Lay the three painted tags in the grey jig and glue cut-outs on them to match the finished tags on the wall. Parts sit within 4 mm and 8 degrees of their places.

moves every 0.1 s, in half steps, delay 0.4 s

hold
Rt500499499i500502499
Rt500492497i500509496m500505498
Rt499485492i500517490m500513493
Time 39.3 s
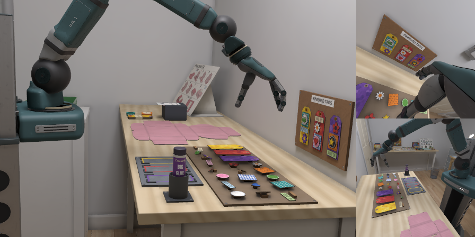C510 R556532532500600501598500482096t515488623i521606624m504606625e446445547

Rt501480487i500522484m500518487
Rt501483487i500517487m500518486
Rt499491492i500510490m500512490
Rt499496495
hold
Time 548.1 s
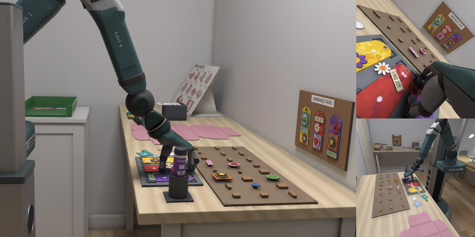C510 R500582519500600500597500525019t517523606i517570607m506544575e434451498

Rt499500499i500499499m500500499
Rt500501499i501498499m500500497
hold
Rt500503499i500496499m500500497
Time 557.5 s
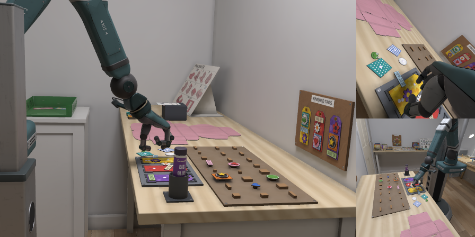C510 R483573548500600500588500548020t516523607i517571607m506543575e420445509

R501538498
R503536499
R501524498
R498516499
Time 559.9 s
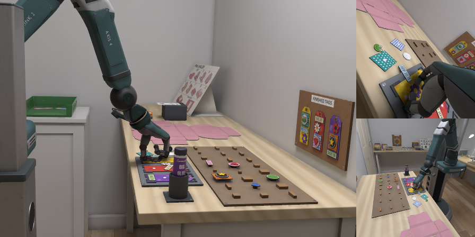C510 R483581548500600500588500548012t517527607i518564608m506544569e426449512

R494462472500506500500
R488478446500510500500
R486492435500512500500
R488500442500512500500
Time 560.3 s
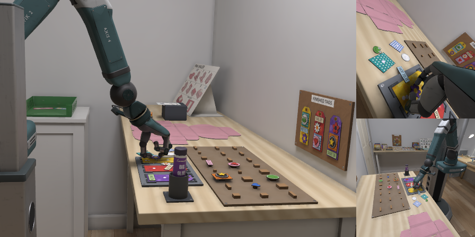C510 R483578547500600500588500548012t518527607i518565608m506543567e424448511

R493502461500508500500
R498502482
hold
hold
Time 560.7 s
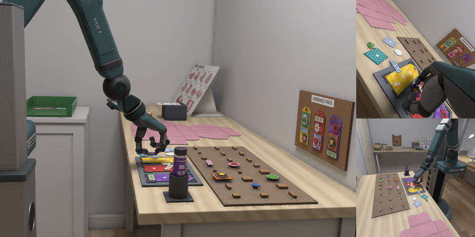C510 R480573537501600500591499541012t518527607i518565608m506543567e419443505

hold
hold
B501500500
B510500500
B523500500
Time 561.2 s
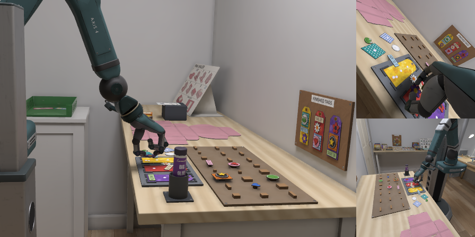C510 R480574533501600500592499539012t518527607i518565608m506543567e418442503

B533500500
B532500500
B520500500
hold
hold
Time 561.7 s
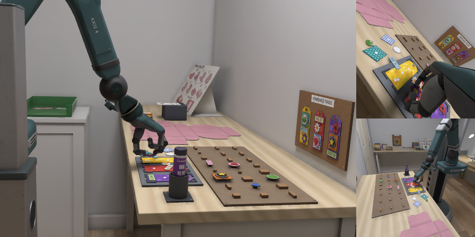C510 R479574537501600500592499539012t518527607i518565608m506543567e418442508

hold
hold
hold
hold
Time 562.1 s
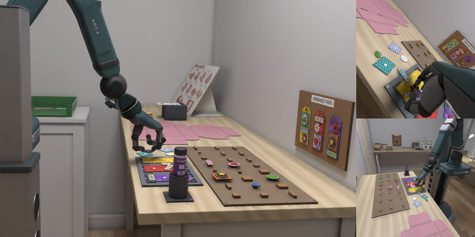C510 R478574547501600500592499539012t518527607i518565608m506543567e416442517

R499514504
R500528506500498500500
R500528504
R499520502
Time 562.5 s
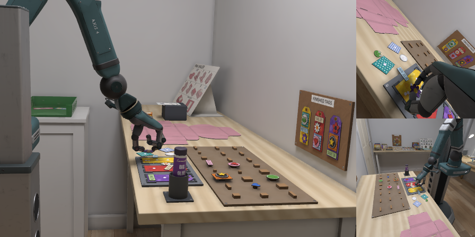C510 R478574546501600500592499539012t518527607i518565608m506543567e416442517

R500514500
R502510501t500501499i500497498m500501499
Ri500499500m500500499
Rt500499500i500501500m500499500
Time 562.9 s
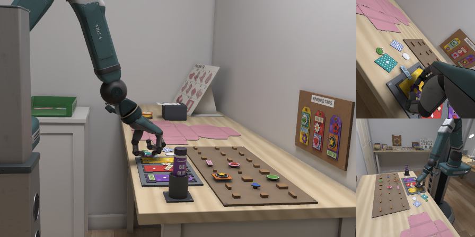C510 R478578547501600500592499540012t518527607i518565608m506543567e420445519

Rt500496500i500503500m500499501
Rt500494502i500506500
Rt499496500i499506500m500500503
Rm500500505
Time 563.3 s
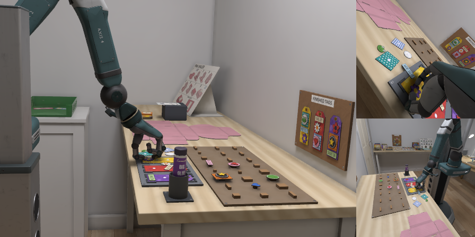C510 R478581547501600500592499540012t518527607i518565608m506544567e422446519

Rm500500505
Rm500501504
hold
hold
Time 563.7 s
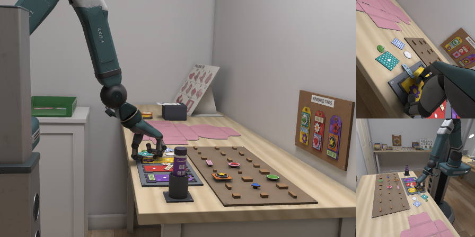C510 R478580547501600500592499540019t517522608i517570608m506543568e422446519

R498492499
R500482500t501505500i501494500
R505468493500502500500
R515460482500506500500
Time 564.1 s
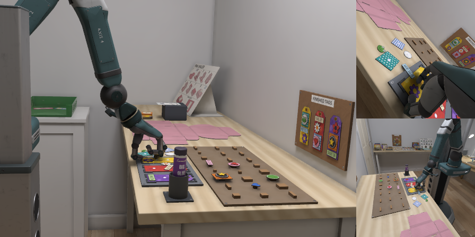C510 R478580547501600500592499540020t517522607i517572608m506544573e422446519

R536470460500514500500t500500499i500499499
R559484439500520500500t499500499i500497498m500500499
R571496426500524500500t500501500i499500500m500500501
R573500419500526500500t500499500i500499500m500499500
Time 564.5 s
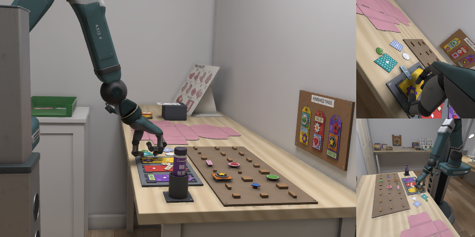C510 R478577547501600500592499539015t517525607i517567608m506544574e419444518

R575500415500524500500t500501501i500501501m500500501
R577500416500524500500t500501500
R577502416500522500500
R576502413500520500500
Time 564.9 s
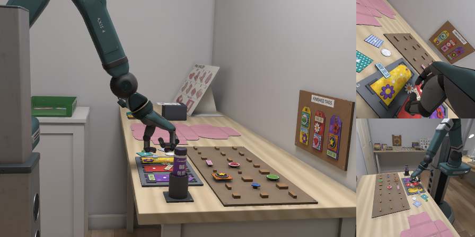C510 R489572536500600501596499526012t517527606i518565607m506544573e420443512

R572502412501520498500
R568500410501520498500
R561500406501520498500
R556502402501520498500
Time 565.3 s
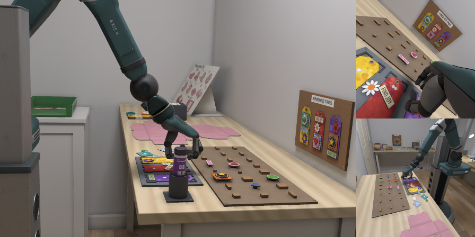C510 R506572518500600501600500509012t517528606i518566608m506544574e427447506

R547502402503520499500
R541502409503520499500
R530500426501514498500
R520500448500510500500
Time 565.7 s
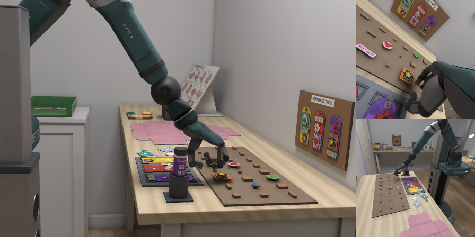C510 R521573499500600502600500493011t517528606i518566608m506544574e435452499

R509500471
hold
hold
hold
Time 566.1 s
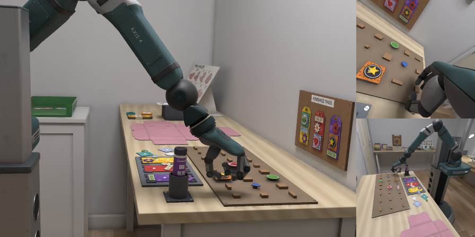C510 R530573481501600503598500479011t517528606i518566608m506544574e439457492

B501500500
B508500500
B521500500
B535500500
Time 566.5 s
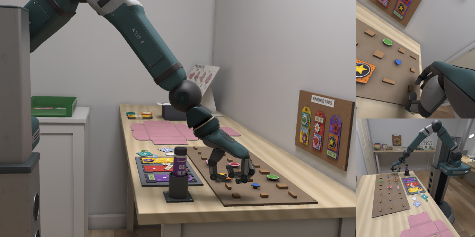C510 R531573478501600503597500477011t517528606i518566608m506544574e440458490

B547500500
B555500500
B559500499
B558500499
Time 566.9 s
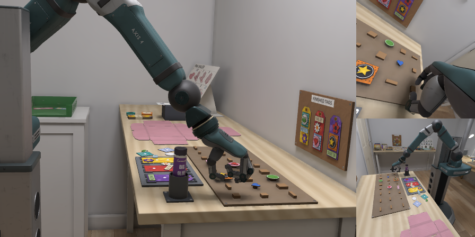C510 R530573481501600504597500477011t517528606i518566608m506544574e439458494

B552500500
R501500498 B542500500
B530500500
B516500500
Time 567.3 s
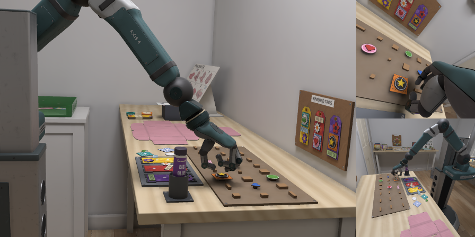C510 R527573504501600503597500477011t517528606i518566608m506544574e436458517

hold
hold
hold
hold
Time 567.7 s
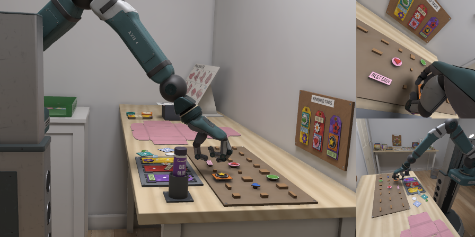C510 R523573523501600503597500477011t517528606i518566608m506544574e433458535

hold
hold
R482500504
R460500509
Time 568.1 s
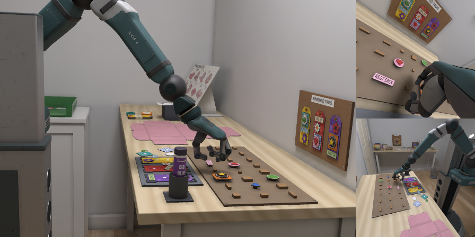C510 R523573523501600503597500477011t517528606i518566608m506544574e432458536

R435500514
R416500518
R409500519
R412500518
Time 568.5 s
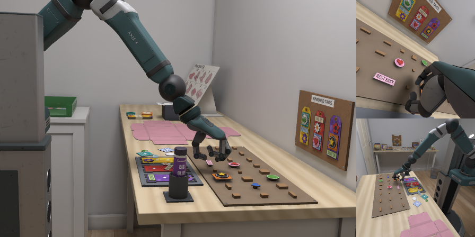C510 R522573524501600503597500477011t517528606i518566608m506544574e432458537

R428500516502502501500
R451500511
R476500506
R493500502
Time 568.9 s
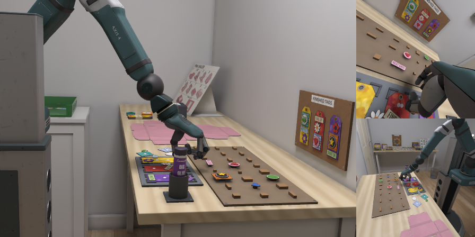C510 R505573527501600503597499477011t517528606i518566608m506544574e424450538

R500500500
hold
R500504500
R501522498
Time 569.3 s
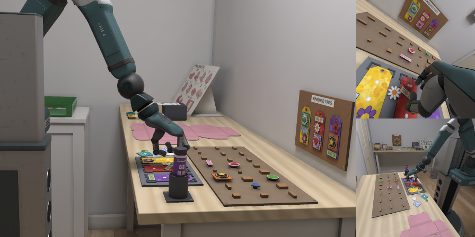C510 R494573530501600504597500476011t517528606i518566608m506544574e418446539

R501538498
R501536498
R501524498
R500514500
R500510500
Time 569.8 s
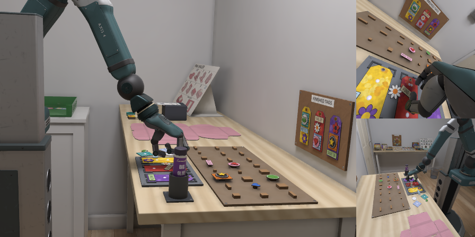C510 R494575530501600504597500476011t517528606i518566608m506544574e419447539

hold
hold
Rt500505500i500495500
hold
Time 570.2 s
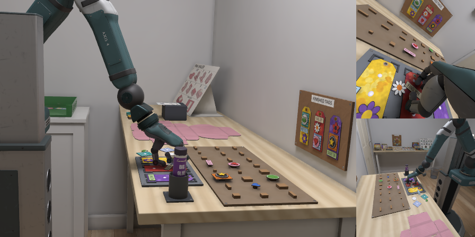C510 R494581529501600504597500476011t517528606i518566608m506544574e424451538

hold
Ri500495500
Rt500501500
Rt500499500i500500501
Rt500500499i500499499m500500499
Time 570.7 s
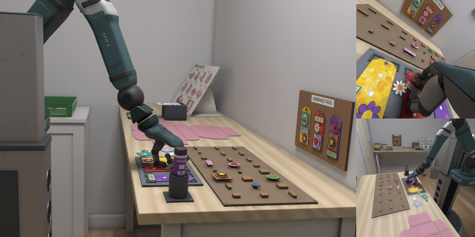C510 R494581529501600504597500476006t517531606i518562607m506544574e424451538

Rm500500497
Rt501502499i501497499
Rm500500497
Rm500500497
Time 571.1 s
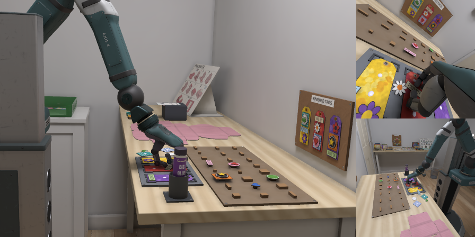C510 R494581529501600504597500476004t517532607i518559608m506544574e424451538

Rt500502499i500497499m500500497
Rm500500497
R500500500m500500497
R500494500
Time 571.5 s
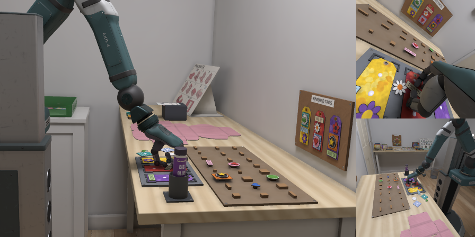C510 R494581529501600504597500476004t518532606i519559607m506544571e424451538

R499484502500498500500
R500468506
R500458517500496500500
R500466545500490500500
